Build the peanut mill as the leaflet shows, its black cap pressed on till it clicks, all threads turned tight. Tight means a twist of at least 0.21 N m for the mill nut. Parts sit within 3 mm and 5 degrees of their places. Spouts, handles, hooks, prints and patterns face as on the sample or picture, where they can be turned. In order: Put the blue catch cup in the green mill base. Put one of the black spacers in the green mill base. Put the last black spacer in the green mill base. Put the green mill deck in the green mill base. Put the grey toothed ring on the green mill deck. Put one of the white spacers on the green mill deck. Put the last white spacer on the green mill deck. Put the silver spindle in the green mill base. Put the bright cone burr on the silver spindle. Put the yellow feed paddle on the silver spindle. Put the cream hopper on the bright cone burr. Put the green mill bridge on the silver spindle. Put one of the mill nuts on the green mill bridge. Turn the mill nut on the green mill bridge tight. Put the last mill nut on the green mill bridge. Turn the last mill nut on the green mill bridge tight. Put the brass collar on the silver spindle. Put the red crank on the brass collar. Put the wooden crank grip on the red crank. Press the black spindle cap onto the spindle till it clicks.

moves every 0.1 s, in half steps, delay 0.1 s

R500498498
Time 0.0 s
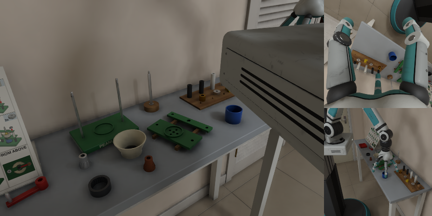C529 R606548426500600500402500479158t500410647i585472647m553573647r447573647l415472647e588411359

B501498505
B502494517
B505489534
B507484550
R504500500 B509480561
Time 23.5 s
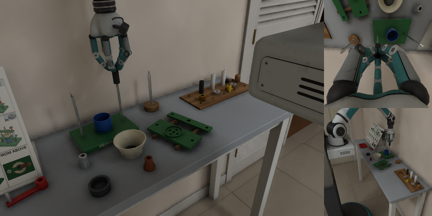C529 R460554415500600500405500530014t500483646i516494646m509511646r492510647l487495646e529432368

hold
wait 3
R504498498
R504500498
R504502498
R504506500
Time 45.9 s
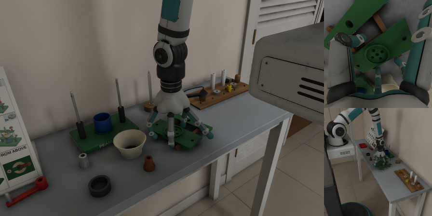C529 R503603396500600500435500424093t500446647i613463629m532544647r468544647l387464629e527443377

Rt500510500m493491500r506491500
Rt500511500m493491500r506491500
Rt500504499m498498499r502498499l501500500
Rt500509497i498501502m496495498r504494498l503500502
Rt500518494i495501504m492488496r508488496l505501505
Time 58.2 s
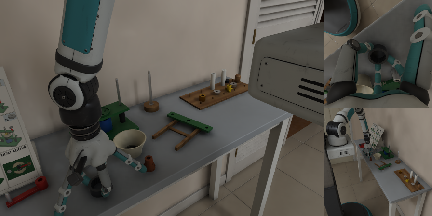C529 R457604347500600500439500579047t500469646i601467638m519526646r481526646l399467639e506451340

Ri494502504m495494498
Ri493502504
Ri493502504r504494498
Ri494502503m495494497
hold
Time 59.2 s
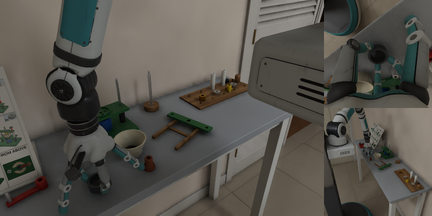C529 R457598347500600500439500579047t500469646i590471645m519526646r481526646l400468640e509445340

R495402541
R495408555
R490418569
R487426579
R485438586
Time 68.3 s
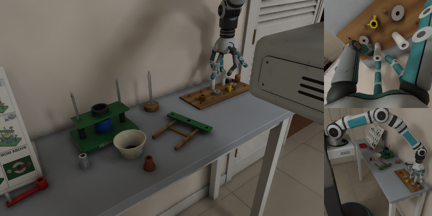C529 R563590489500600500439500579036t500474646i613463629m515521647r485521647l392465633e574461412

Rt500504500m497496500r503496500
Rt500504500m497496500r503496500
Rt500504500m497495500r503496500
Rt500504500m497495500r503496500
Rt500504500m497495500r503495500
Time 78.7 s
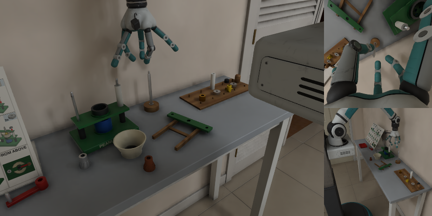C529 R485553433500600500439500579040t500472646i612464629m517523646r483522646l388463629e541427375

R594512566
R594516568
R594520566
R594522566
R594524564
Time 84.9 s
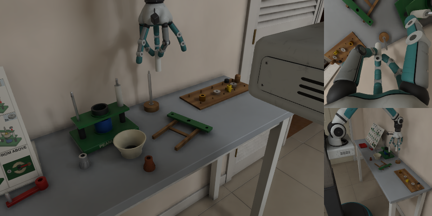C529 R488550434501600500439500579014t500484646i590471645m509512646r491511646l410470645e544425374

R416470437
R416470437
R418472435
R418474433
R416476433
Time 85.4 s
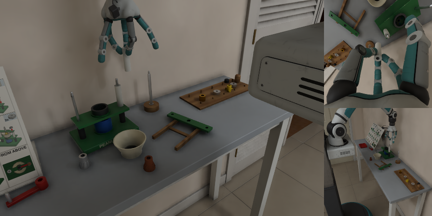C529 R465543417501600500439500580014t500484646i590471645m509512646r491511646l410470645e535426365

R414480433m497492496r504492496
R414482435
R414486435
R418496435
R422506438
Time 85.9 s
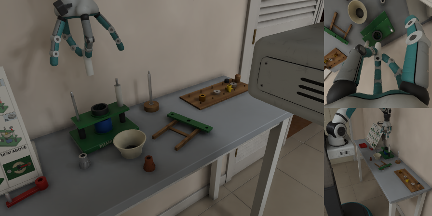C529 R441539399501600500439500579014t500484646i590471645m509512646r491511647l410470645e524432359

R446520456
R472530476
R493528493
R502520498
R504510500
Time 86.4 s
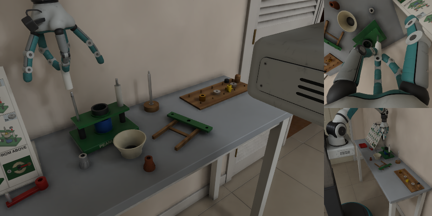C529 R433546393500600500439500579014t500484646i590471645m509512646r491511647l410470645e518439357

hold
R504498500
hold
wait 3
R506496501
hold
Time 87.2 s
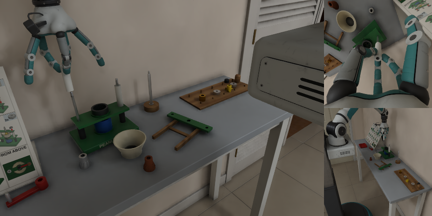C529 R433546393500600500439500579014t500484646i590471645m509512646r491511647l410470645e518439357

hold
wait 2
R504502500
R504506500
R504508500
R504508500
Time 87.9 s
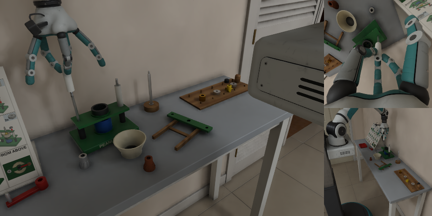C529 R433548393500600500439500579014t500484646i590471645m509512646r491511647l410470645e518439358

R504508498
R504508498
R504508500
R504510500
R502510500
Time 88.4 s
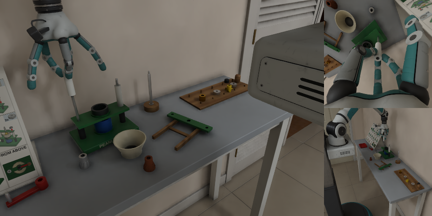C529 R434551393500600500439500579014t500484646i590471645m509512646r491511647l410470645e517440358

R502508500
R502508500
R504508500
hold
hold
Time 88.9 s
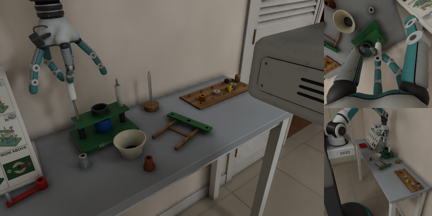C529 R433553393500600500439500579014t500484646i590471645m509512646r491511647l410470645e516442358

R504520498
R504548498
R504568500
R502572500
R504558500
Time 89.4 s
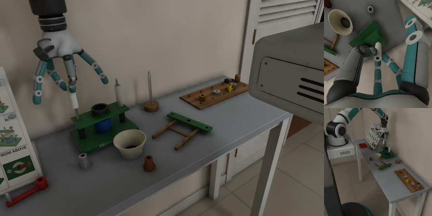C529 R433564393500600500439500579014t500484646i590471645m509512646r491511647l410470645e513448360

R504538500
R504514500
hold
R504498500
hold
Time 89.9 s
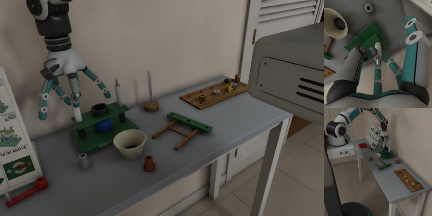C529 R433572393500600500439500579015t500484646i590471645m510512646r491511647l410470645e512451360

Rt500508496m497494497r503495497
R504496500t500503499m499498499r501498499
Rt500499500m500501500r499500500
Rr499500500
Rm501500500r499501500
Rt500499500m501500500
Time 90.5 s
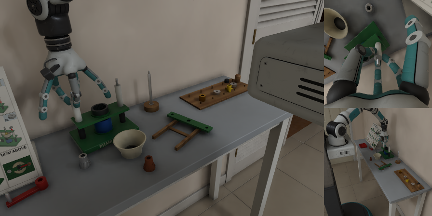C529 R434571393500600500439500579018t500482647i590471645m510514647r491512647l410470645e512451360

R502496498t500497500m502502500r498503500
Rt500493500i508497496m504506500r496506500l492498496
R502492500t500495500i515495491m503505500l487496492
R504478500i517494489l487496492
R504456500i512496491l487496491
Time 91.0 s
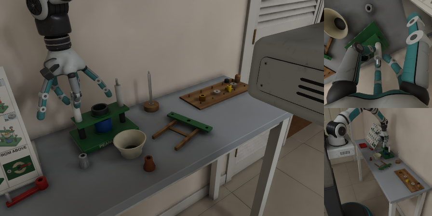C529 R433571393500600500439500579030t500477647i599468640m514518647r487517647l402468640e512450360

R506428503i509497492l491497493
R513410511i506498495l492497494
R537416533i505498496l494498495
R561436557500502500500
R577458574
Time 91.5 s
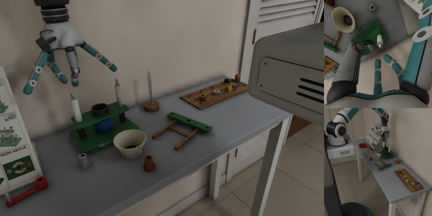C529 R438552398500600500439500579031t500476647i613463629m514519647r486518647l388463630e521438361

R581474577500502500500
R583488577
R583496577500502498500
R583502579500504498500
R581508579
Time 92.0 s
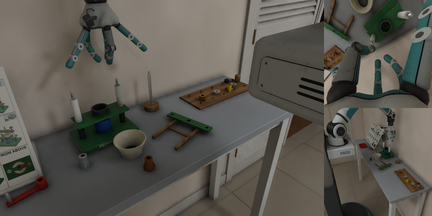C529 R459548419500600500441500581031t500476647i613463629m514519647r486518647l387463629e532431369

R581516579502502500500
R581524577502502500500
R576538572500502500500
R568550564500502500500
R546556542
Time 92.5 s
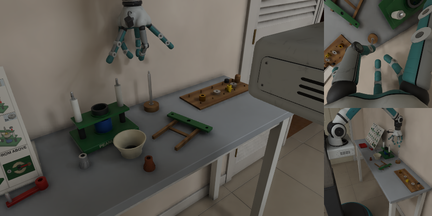C529 R480555439500600499443500582031t500476647i613463629m514519647r486518647l387463629e538434380

R524550520
R510530505
hold
hold
hold
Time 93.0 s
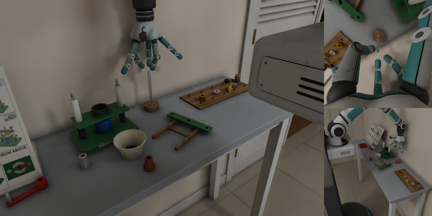C529 R484564443500600500443500582031t500476647i613463629m514519647r486518647l387463629e538438383

hold
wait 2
R502522500
R500548500
R500574500
R502582500
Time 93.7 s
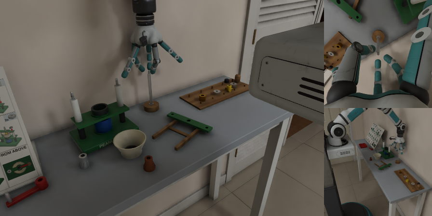C529 R484571444500600500443500582031t500476647i613463629m514519647r486518647l387463629e535444386

R504568498
R504544498
R502520500
hold
hold
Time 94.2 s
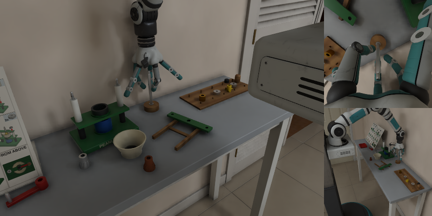C529 R484585443500600500443500582031t500476647i613463629m514519647r486518647l387463629e533450389

hold
Rt500503500m497497500r503497500
Rt500505500m496496500r504496500
Rt500505500m496496500r504495500
Rt500505500m496495500r503495500
Rt500505500m497495499r503495499
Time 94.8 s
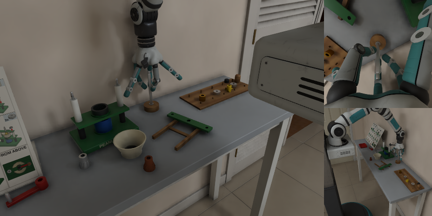C529 R484585444500600500443500582020t500482647i613463629m510515647r490514647l387463629e533450389

Rt500505500m497495499r504495499
Rt500505500m497495500r504495500
Rt500505500m497496500r503496500
Rm497496500r503495500
Rt500501499m498497499r502498499
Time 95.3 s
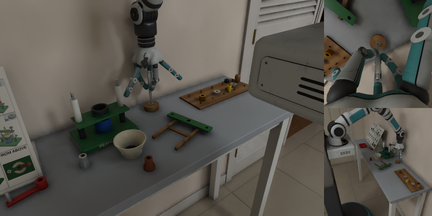C529 R484584444500600500443500582008t500488648i613463629m507509648r493509648l387463629e533450389

Rt500506496i499501501m496495496r504495496l501501501
Rt500511493i496502504m493492494r507491493l504502504
Rt500515491i493502506m492491492r509489491l506502505
Rt500514492r508490492l506502505
Ri494502505m492491493l506502505
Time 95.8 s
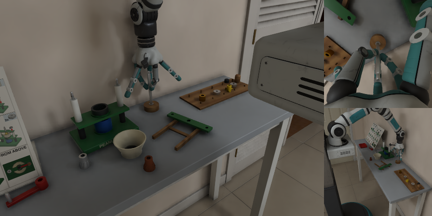C529 R484585444500600500443500582006t500489646i607465634m507508647r494508647l393465634e533450389

Ri494502505l506502505
Ri494502505l506502505
Rl506502504
Rr509490492l503501502
R504488500
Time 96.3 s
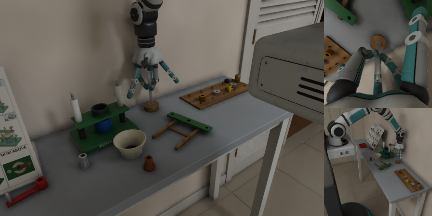C529 R484585443500600500443500582006t500489646i600467640m507508647r494508647l401468640e533450389

R504470500l503501502
R502444498
R497416494
R493400489500498500500
R487394483500496500500
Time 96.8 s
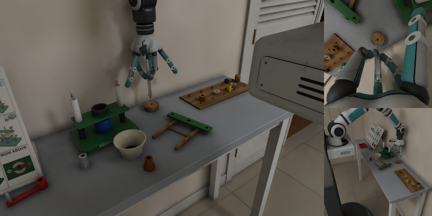C529 R483568442500600500443500582006t500489646i600467640m507508647r494508647l404469642e536440384

R480398474500496500500
R469402463500496500500
R460410453498496500500
R453422444498494500500
R444436437
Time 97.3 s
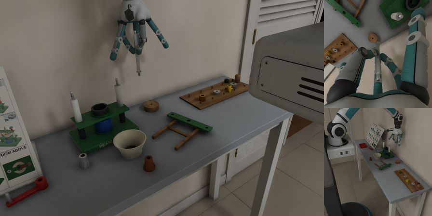C529 R473544432500600500439500579006t500489646i600467640m507508647r494508647l404469642e538428373

R438450429500496500500
R433472423500496500500
R431494422500494500500
R435520425
R442544433500496500500
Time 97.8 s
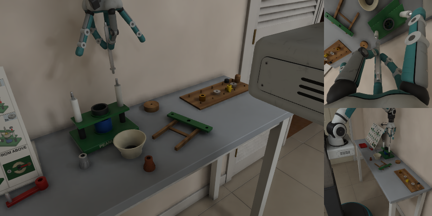C529 R455540412500600501436500577006t500489646i600467640m507508647r494508647l404469642e531428364

R455570446498496502500
R471586462498496502500
R486582481
R495564492
R502542498
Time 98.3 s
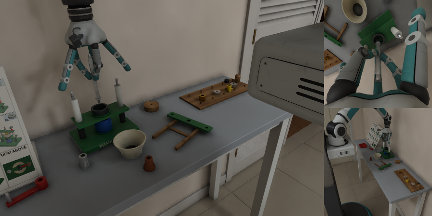C529 R447560404500600500434500575006t500489646i600467640m507508647r494508647l404469642e521439364

R504526500
R504514500
R504504500
hold
hold
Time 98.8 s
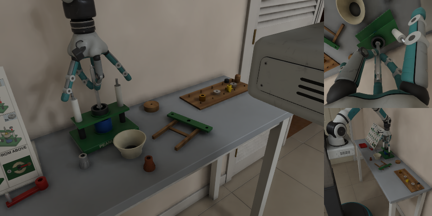C529 R447564404500600500434500575006t500489646i600467640m507509647r494508647l404469642e520441364

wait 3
Rt500512493m491491493r509490492
hold
hold
R502500500
R500502500
R500504502
R502506500
R504506500
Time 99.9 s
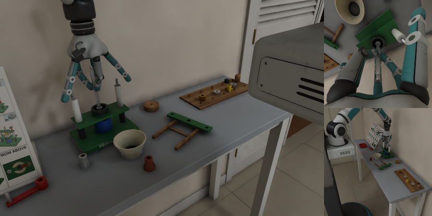C529 R447565404500600500434500575006t500489646i600467640m507509647r494508647l404469642e520442365

R504506500
hold
hold
hold
R502506498
R502514498
